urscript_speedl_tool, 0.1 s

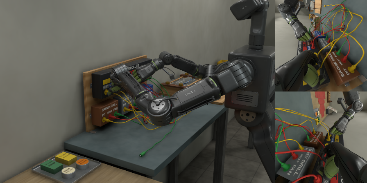R -17 452 1702, -64 66 39, -53 0 -85, 0, tips 18 35 105, 20 56 107, 7 43 70, -9 41 62, -21 39 56. L -135 454 1530, -63 68 39, -53 -1 -85, 0, tips 20 -35 105, 19 -54 105, 7 -45 63, -10 -42 56, -22 -42 51. Base. Camera 653, 0 28 96, 100 0 0

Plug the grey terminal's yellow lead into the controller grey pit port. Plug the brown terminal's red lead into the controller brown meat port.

speedl(in_tool([0.010, -0.002, -0.007, 0.00, 0.00, 0.00]), a=5) # right
rq_move(235) # right
set_thumb([0.000, 0.000, 0.000]) # right
set_index([0.000, 0.000, 0.000]) # right
set_middle([-0.001, -0.001, 0.009]) # right
set_ring([0.000, 0.000, 0.000]) # right
set_little([0.000, 0.000, 0.000]) # right
speedl(in_tool([0.000, -0.001, -0.005, 0.00, 0.00, 0.00]), a=5) # left
rq_move(255) # left
set_thumb([0.000, 0.000, 0.000]) # left
set_index([0.000, 0.000, 0.000]) # left
set_middle([0.000, 0.000, 0.000]) # left
set_ring([0.000, 0.000, 0.000]) # left
set_little([0.000, 0.000, 0.000]) # left
set_base([0.000, 0.000, 0.00])
